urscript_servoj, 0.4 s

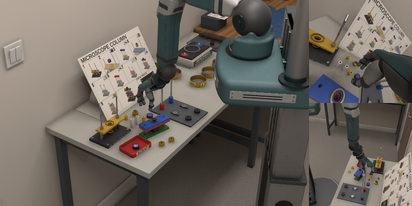R joints 46 82 95 -34 0, 427 -355 94, 0 0 -100, 70 -72 0, 40, tips 15 20 124, 24 74 126, 6 75 125. Torso joints 922. Base. Camera 172 1423 1220, 10 -84 -53, -99 -12 0
servoj([0.7985, 1.4350, 1.6543, -0.5896, 0.0026])
rq_move(149)
set_thumb([0.015, 0.020, 0.124])
set_index([0.024, 0.074, 0.126])
set_middle([0.006, 0.075, 0.125])
set_torso([0.922])
set_base([0.000, 0.000, 0.0000])

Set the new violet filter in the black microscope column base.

servoj([0.8783, 1.6215, 1.3635, -0.4863, -0.0016])
rq_move(148)
set_thumb([0.015, 0.019, 0.124])
set_base([0.000, 0.000, -0.0004])
